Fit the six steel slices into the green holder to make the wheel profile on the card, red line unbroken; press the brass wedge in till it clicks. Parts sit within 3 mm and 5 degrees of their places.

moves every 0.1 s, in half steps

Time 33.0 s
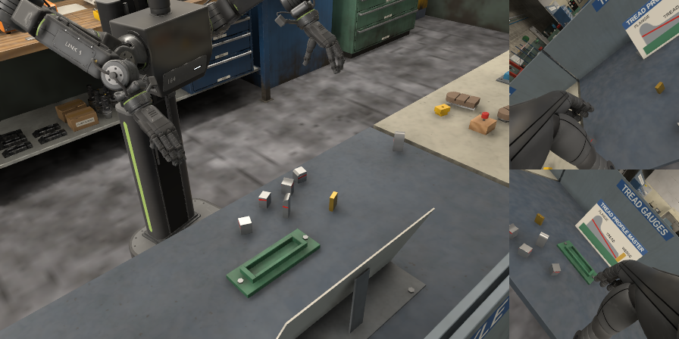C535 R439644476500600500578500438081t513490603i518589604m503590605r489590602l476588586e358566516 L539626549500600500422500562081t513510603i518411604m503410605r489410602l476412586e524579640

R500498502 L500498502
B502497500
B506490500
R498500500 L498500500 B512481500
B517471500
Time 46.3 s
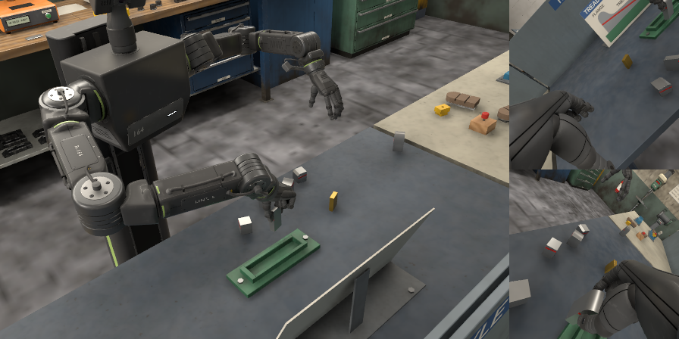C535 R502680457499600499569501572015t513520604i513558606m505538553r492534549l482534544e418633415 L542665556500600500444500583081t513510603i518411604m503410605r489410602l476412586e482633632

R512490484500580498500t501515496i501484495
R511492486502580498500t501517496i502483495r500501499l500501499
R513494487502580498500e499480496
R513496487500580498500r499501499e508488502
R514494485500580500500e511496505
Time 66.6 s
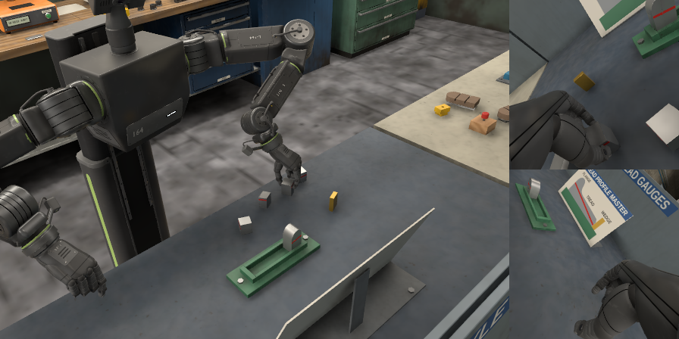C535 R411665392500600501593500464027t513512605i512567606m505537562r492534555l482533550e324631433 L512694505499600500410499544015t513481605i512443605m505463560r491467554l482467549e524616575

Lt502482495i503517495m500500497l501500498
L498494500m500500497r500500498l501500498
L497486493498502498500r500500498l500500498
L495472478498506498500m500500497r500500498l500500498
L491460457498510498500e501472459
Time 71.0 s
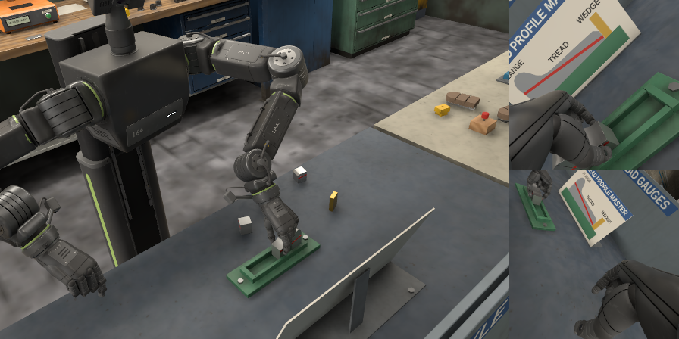C535 R411665392500600501593500464027t513512605i512567606m505537562r492534555l482533550e324631434 L503691441502600499437502578018t513482605i513441606m506462553r492464547l482465543e514617524

L499470504502500502500t500502500i500497500
L499450504t500507500i500493500m500501503r500500502l500500502e500466502
L498434510502504502500t500506500m500500505r500501503l500501503e503452513
L496426536500522500500t500503500m500500505r500502504l500502505
L493430568500542500500m500500505r500501505
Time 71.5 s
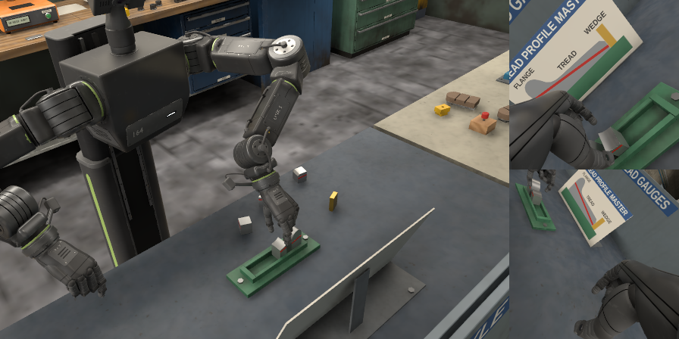C535 R411665392500600501593500464027t513512605i512567606m505537562r492534555l482533550e324631434 L503681442501600500440501580027t513488605i513434606m506463558r492466550l482466546e515609527

L492454601500560500500m500501504l500500502
L489480621500572502500r500500503l501500501
L487506630500580502500m500500502l501500501e533486636
L484522634500582502500l500500501e520484630
L484532634502582500500r500500501l500500501e512492621
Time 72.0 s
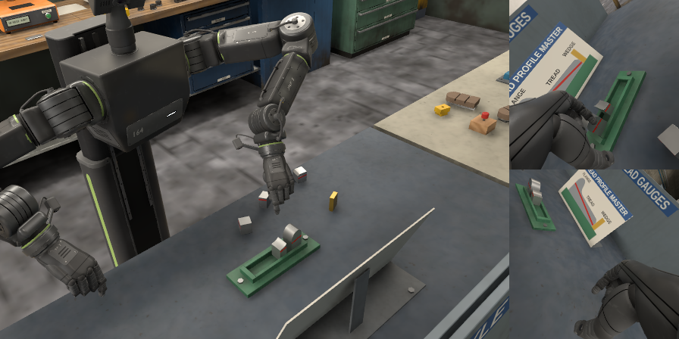C535 R411665392500600501593500464027t513512605i512567606m505537562r492534555l482533550e324631434 L501677465501600499486501599027t513488605i513434606m506464562r492466555l482467549e523604554

L485536632502582500500l500500501e506510618
L486538620500574502500e503534613
L489538604500564502500e500548600
L491536576500548502500
L493532552500532502500
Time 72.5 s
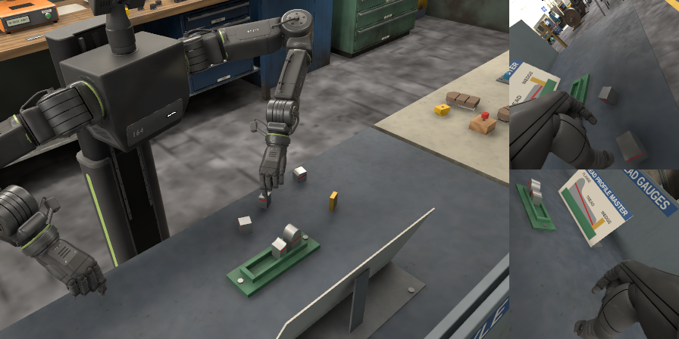C535 R411664392500600501593500464027t513512605i512567606m505537562r492534555l482533550e324631433 L498685489501600499535501594027t513488605i513434606m506463562r492466555l482467550e524610576

L496522528
hold
L499502506
hold
hold
hold
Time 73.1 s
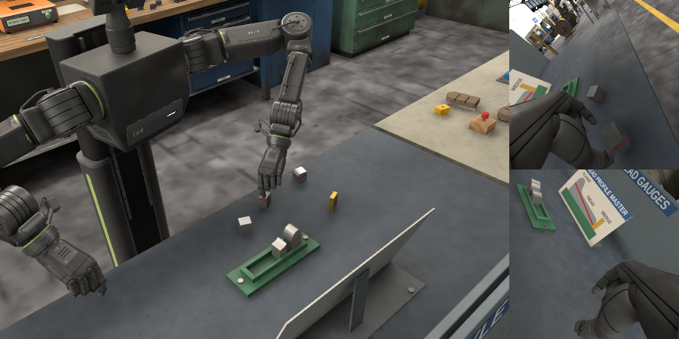C535 R411665392500600501593500464027t513512605i512567606m505537562r492534555l482533550e324631433 L498687492500600499542501591027t513488605i513434606m506463562r492466555l482467550e524612578

L493506503502502498500
L487512503502504498500
L485522505
L487526505500504500500e502518490
L491528504e502526492
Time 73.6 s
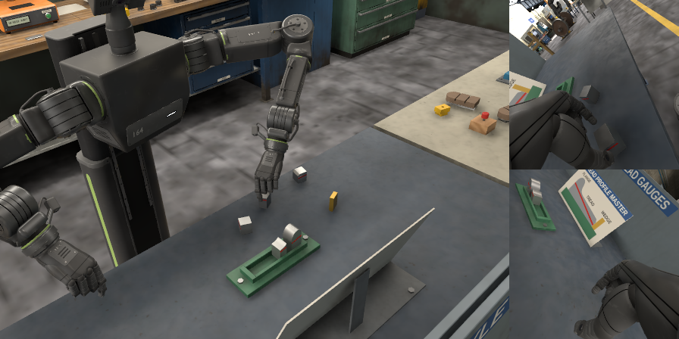C535 R411665392500600501593500464027t513512605i512567606m505537562r492534555l482533550e324631433 L496691492500600500544500590027t513488605i513434606m506463562r492466555l482467550e524613577

L495526503t500497500i500503500e502526500
L498520502500500500500t500495500i500505500e501522496
L500514502t500495500i500506500e500516498
Lt500495500i500506500
Lt500495500i500506500
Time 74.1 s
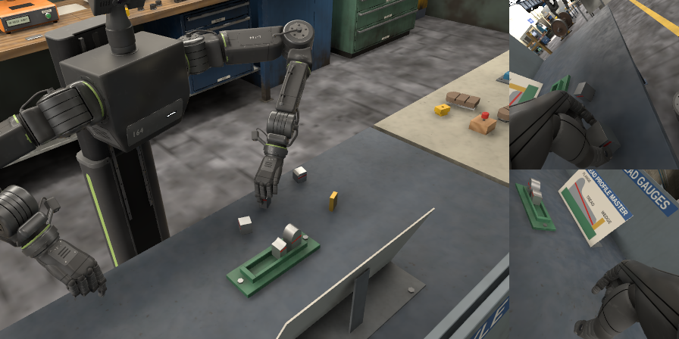C535 R411665392500600501593500464027t513512605i512567606m505537562r492534555l482533550e324631434 L495694492500600500544500590018t513483605i513441606m506463562r492466555l482467550e524617576

Lt500495500i500507500
Lt500499499i500503499
Lt500493498i501508498m500500499
Lt501486497i502514496m500500497r500500497l500500498
Lt501482495i502517494l501500498
Li502516495m500500497
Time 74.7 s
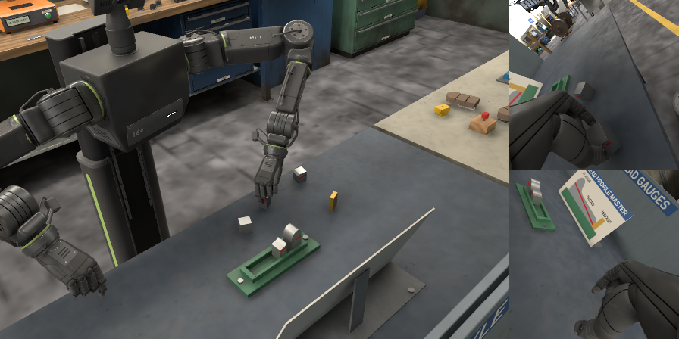C535 R411665392500600501593500464027t513512605i512567606m505537562r492534555l482533550e324631433 L495695492500600500544500590015t513481604i513444605m506463560r492466553l482467548e524617576

L500494500500498500500t502482495i503517495m500500497r500500498l501500498
L499486494500496500500r500500498
L500474482500488500500t501482496m500500497r500500498l500500498
L500462463500478500500
L501450441500466500500m500500497r500500498l500500498
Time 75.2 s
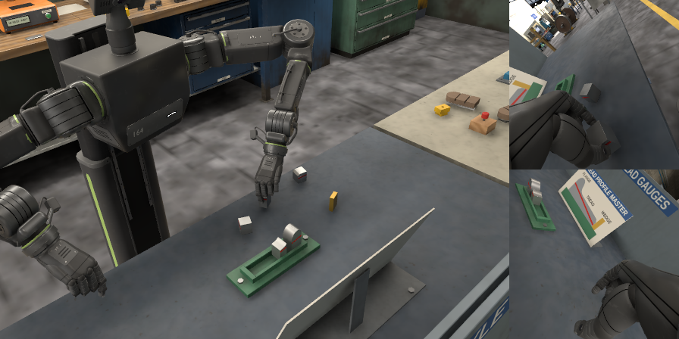C535 R411665392500600501593500464027t513512605i512567606m505537562r492534555l482533550e324631433 L496691490500600501538499592015t513480605i513443606m506463556r492466551l482467546e524616575

L502440418498452500500
L501436402498444500500
L501434394498438500500t502483495m500499499r499499498l500499499
L502436390498436500500
L502436390498434500500e489484393
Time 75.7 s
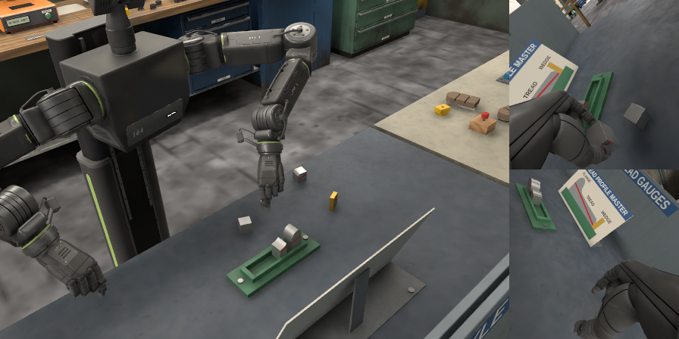C535 R411665392500600501593500464027t513512605i512567606m505537562r492534555l482533550e324631433 L496679470500600501501499600015t513480605i513443606m506462553r491465548l482466544e525614559

L503440388498432500500e479478383
L501442385498432500500
L501454384498432500500m500500499r500499499l500499499
L501472384498430500500
L501506402498440498500
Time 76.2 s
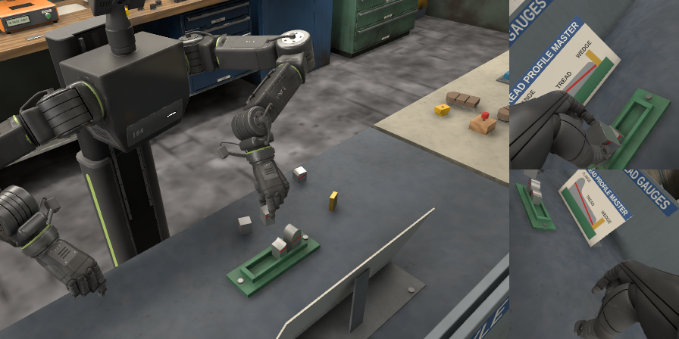C535 R411665392500600501593500464027t513512605i512567606m505537562r492534555l482533550e324631434 L497669445499600501454499589015t513480604i513443606m506462552r491465547l482465543e518610534

L499546432498458498500
L499572467498478498500e471542444
L500582490498490500500e484544470
L500570500
L499556504
